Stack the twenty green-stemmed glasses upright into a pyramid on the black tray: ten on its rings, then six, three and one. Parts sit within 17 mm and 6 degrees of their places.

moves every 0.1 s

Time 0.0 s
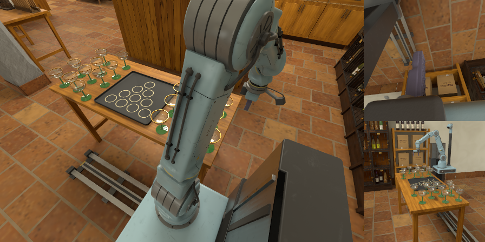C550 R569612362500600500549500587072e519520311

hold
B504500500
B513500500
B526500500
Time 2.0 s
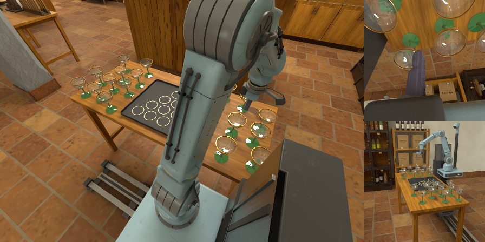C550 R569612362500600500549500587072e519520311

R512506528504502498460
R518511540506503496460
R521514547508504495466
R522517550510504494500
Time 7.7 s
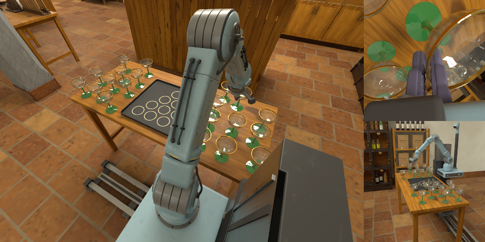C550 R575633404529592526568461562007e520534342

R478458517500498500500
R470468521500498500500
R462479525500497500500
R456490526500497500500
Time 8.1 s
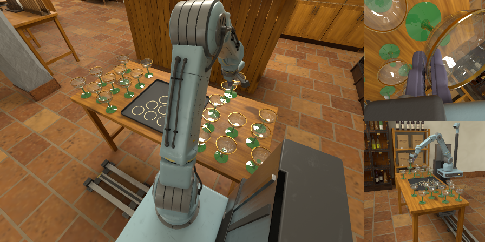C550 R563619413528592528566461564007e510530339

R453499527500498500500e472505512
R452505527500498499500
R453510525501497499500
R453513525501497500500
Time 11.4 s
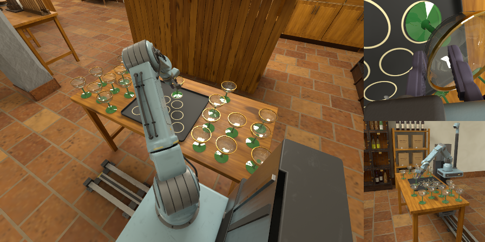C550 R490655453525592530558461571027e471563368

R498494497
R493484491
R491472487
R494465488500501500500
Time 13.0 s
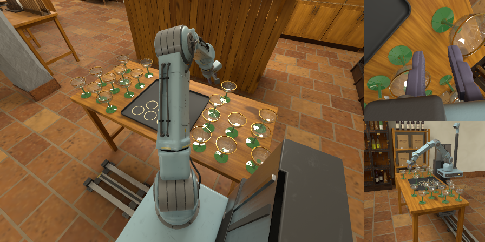C550 R547637441532592522576461552027e498551364

R550510495500505500500
R538512496500504500500
R524511497
R510505499500501499500
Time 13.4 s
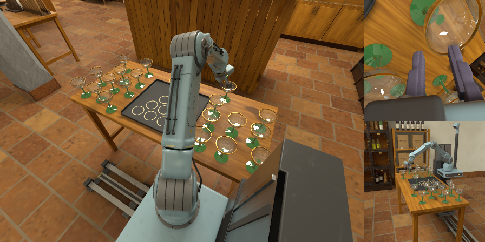C550 R564641439533592520579461548027e509555367

hold
R499500500
hold
hold
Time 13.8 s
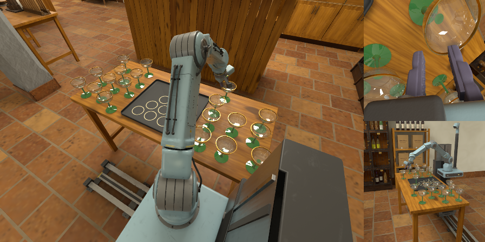C550 R564642439534592520579461547027e509555367

R500510502
R501520504
R504526506
R507526505
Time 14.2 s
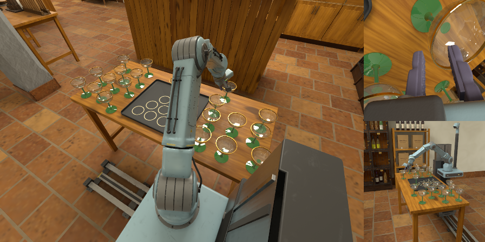C550 R565650441534592520579461548027e510560370

R509522505
R509514505
R506507503
hold
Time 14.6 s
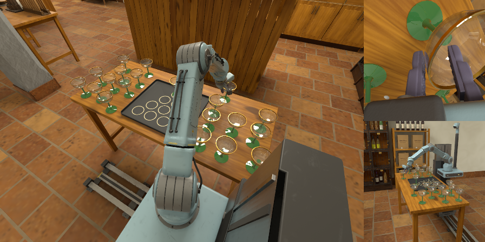C550 R569656442534592520579461547027e513565373

hold
R499500500
hold
hold
R500500500500500500473
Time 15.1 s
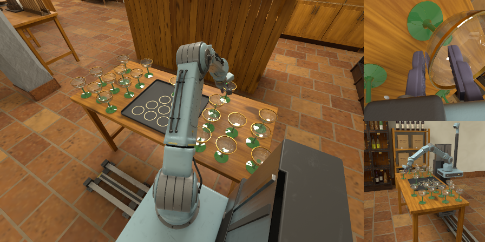C550 R568656442534592520579461547027e513565373

hold
hold
hold
R500501500
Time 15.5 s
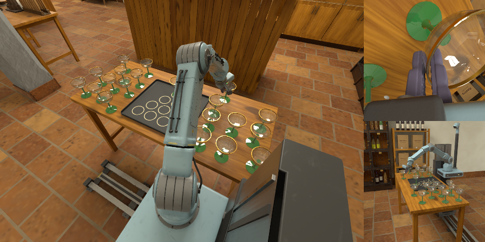C550 R568656442534592520579461547007e513565373

hold
R496495500
R490485499
R478476496
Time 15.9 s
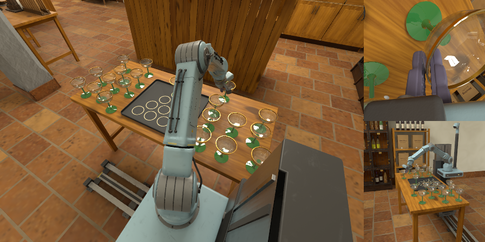C550 R566653442533592520579461548006e511563372

R463474494
R452478493
R447483492
R448490492
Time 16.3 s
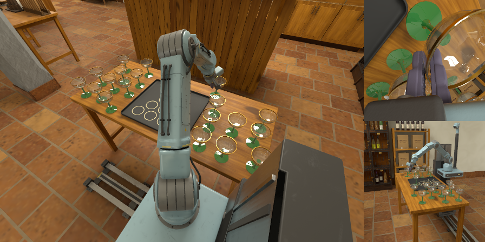C550 R550644440534592520579461547006e498554366

R445496492e459490489
R446500492e459494490
R446502492
R445502492
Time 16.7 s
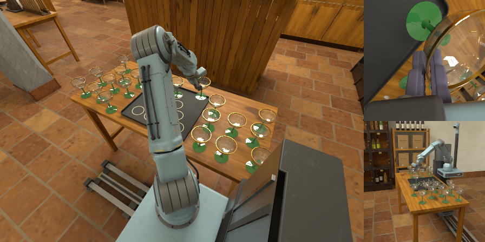C550 R526643436534592520579461547006e480551362

R445501492501500499500
R446502492
R447503492
R452506493
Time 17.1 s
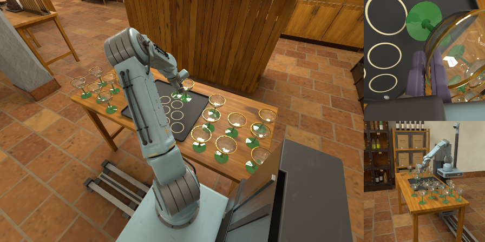C550 R499644432534591521578460547006e464551356

R463508495
R477507497
hold
R499500500
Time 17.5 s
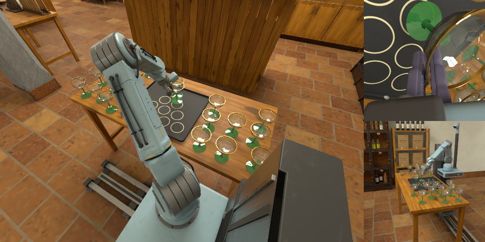C550 R488647431535591521578460547006e458553354

hold
hold
R501506499
R502511499500500501500
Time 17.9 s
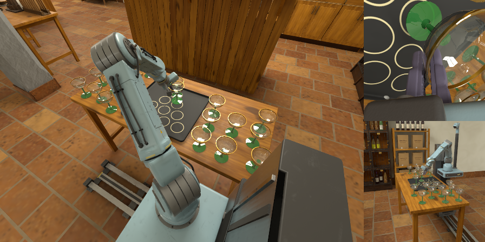C550 R488648431534592521578460547006e458553354

R502514500
R501513500
R500511500
R500507499
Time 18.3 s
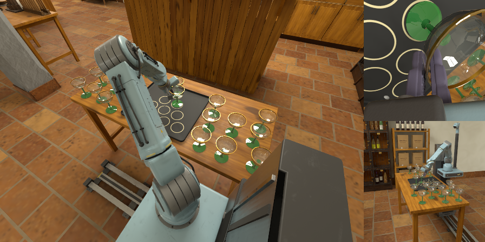C550 R489654431533592521579461547006e458556357

R500503500
R500501500
R500500500
hold
R500500500499500500520
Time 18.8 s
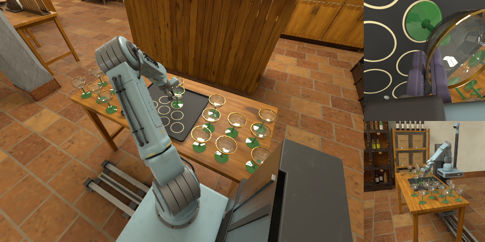C550 R489655431533592521579461547006e458556357

hold
R500500500500500500500
hold
hold
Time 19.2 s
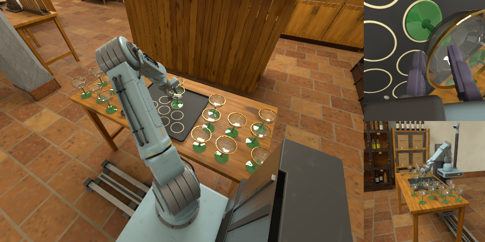C550 R489655431533592520579461547027e458556357

hold
R499498499
R494489496
R489479493
R488470491
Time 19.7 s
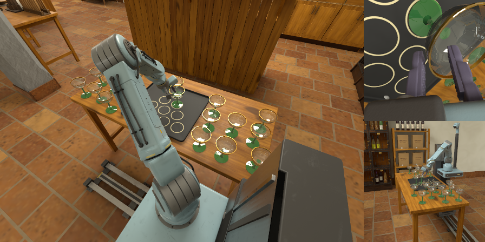C550 R486650429533592520579461547027e457553354

R493466491
R511470489
R529479486
R542487485
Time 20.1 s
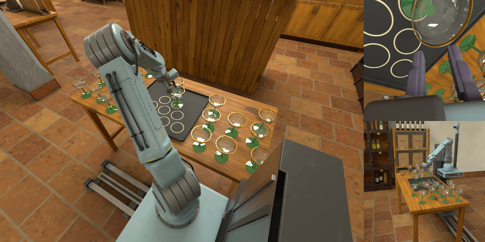C550 R491637424534592520579461547027e461544347

R547491485
R551494485
R551495484
R550498483
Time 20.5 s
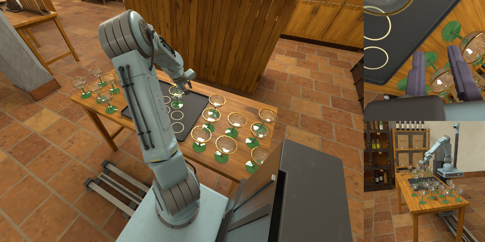C550 R512634417533592520579461547027e473537345

R550501483
R549507483
R547512484
R537517487
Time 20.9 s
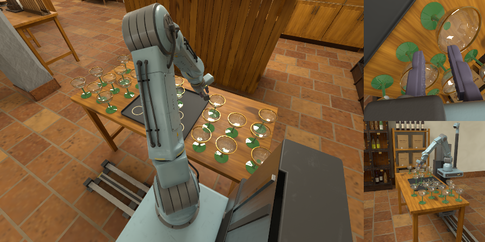C550 R534637410533592520579461547027e487535346

R524518491
R512512496
R504504499
hold
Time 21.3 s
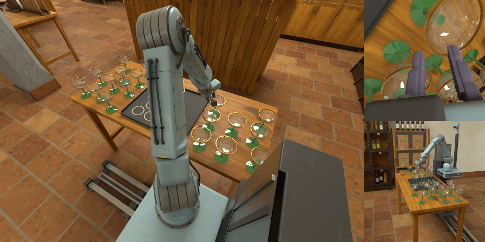C550 R541642407533592520579461547027e492536349

hold
R502509501
R504519503
R506526506
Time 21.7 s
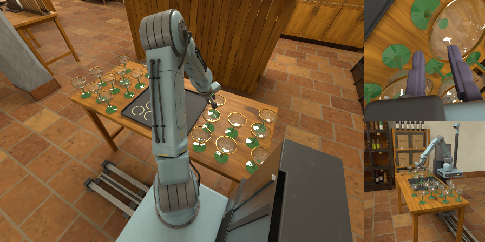C550 R542648408533592520579461547027e493539351

R507526506
R508521506
R508514505
R505507503
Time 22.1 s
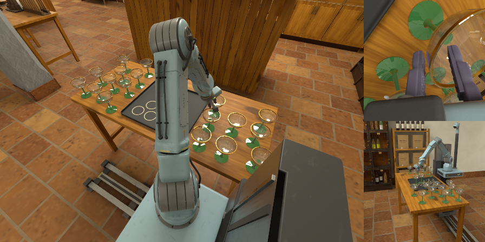C550 R545656410533592520579461547027e496545358

hold
hold
hold
R500500500500500500473
hold
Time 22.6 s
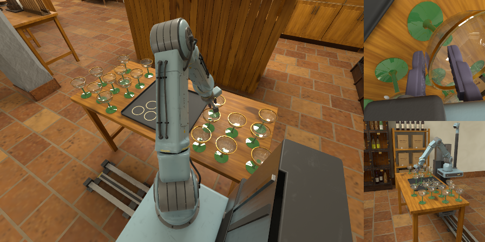C550 R545656410533592520579461547027e497545359

hold
hold
hold
hold
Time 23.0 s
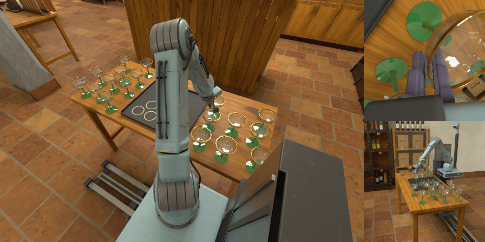C550 R545656410534592520579461547009e497545359

R499498500
R498488501
R495475502500499500500
R488464504e484484481
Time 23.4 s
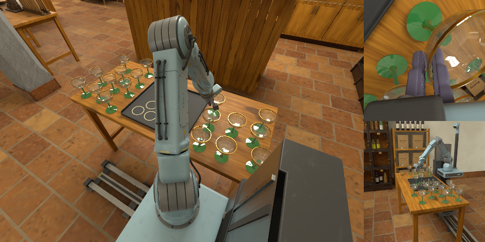C550 R544651411533592520579461548008e495542355

R480460507500499500500
R470460511500498500500
R465463512500498499500
R461468514500497499500
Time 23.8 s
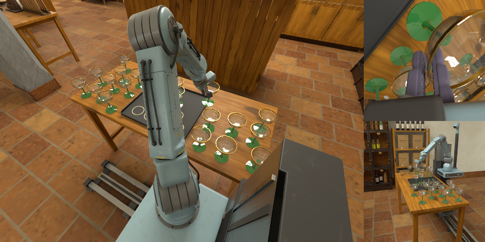C550 R532634415533592521578461550008e486536347

R457472516500497500500
R456475516500498500500
R454478517500497500500
R453480518501497500500
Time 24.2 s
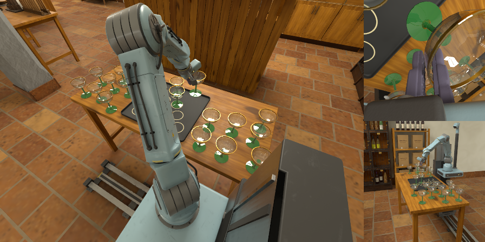C550 R513622422532592522575461553008e477534342

R453483518501497500500
R452486519500497499500
R451488520500497499500
R450493520500497500500
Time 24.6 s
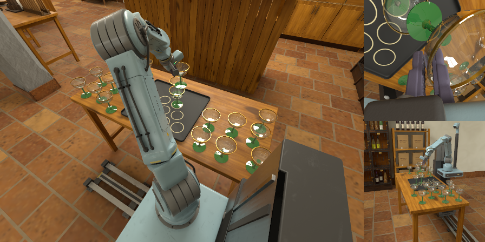C550 R492616430532592524573460556008e468538342

R452498520
R454507521501498500500
R458516519501497500500
R470527514500498500500
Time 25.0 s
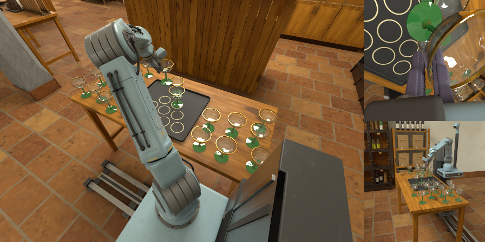C550 R474618438531592525571460558008e459546348

R482537510500498500500
R494546505e487521513
R503549501501499500500
R505542499
